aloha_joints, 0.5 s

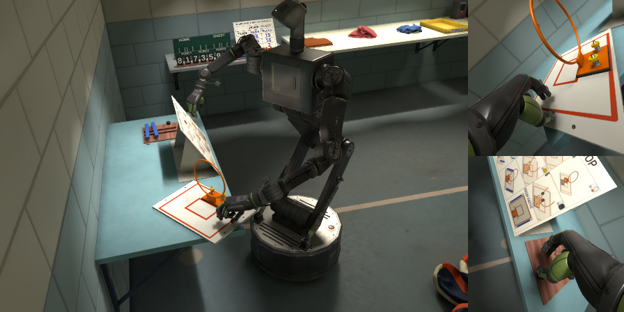R joints 87 134 -116 104 119 -36 -65, 148 -584 803, 0 -6 -100, 98 19 -1, 32, tips 15 23 124, 24 70 125, 6 70 125, -10 41 66, -21 39 60. L joints 39 21 -30 54 88 -45 -68, 629 136 739, 26 -31 -91, -57 71 -41, 30, tips 14 -25 124, 24 -69 125, 6 -70 125, -10 -40 66, -22 -39 59. Torso joints 381. Base. Camera 1428 1037 1724, -59 -62 -51, -70 71 -6
[0.687, 0.362, -0.529, 0.940, 1.541, -0.787, -1.179, 0.31, 0.014, -0.025, 0.124, 0.024, -0.069, 0.125, 0.006, -0.070, 0.125, -0.010, -0.040, 0.066, -0.022, -0.039, 0.059, 1.523, 2.333, -2.027, 1.812, 2.085, -0.633, -1.127, 0.33, 0.015, 0.023, 0.124, 0.024, 0.070, 0.125, 0.006, 0.070, 0.125, -0.010, 0.041, 0.066, -0.021, 0.039, 0.060, 0.381, 0.000, 0.000, 0.000]

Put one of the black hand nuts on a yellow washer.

[0.680, 0.358, -0.526, 0.925, 1.546, -0.787, -1.197, 0.43, 0.016, -0.014, 0.126, 0.024, -0.069, 0.125, 0.006, -0.070, 0.125, -0.010, -0.040, 0.066, -0.021, -0.039, 0.060, 1.654, 2.269, -2.141, 1.567, 2.170, -0.625, -1.095, 0.33, 0.015, 0.023, 0.124, 0.024, 0.070, 0.125, 0.006, 0.070, 0.125, -0.010, 0.041, 0.066, -0.021, 0.039, 0.060, 0.380, 0.000, 0.000, 0.000]
